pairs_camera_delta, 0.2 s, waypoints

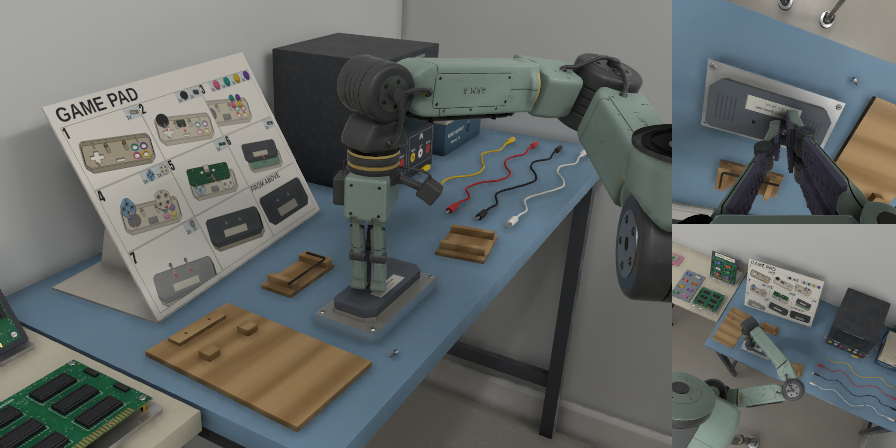R 44 66 918, -1 91 41, -26 39 -88, 5. Base. Camera 487, 0 -91 -41

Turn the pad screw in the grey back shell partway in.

position x=+0 y=+0 z=+0 rotation rx=+0.0 ry=+1.0 rz=+0.5 grip=-5 | base forward=+0 left=+0 turn_left=+0.0
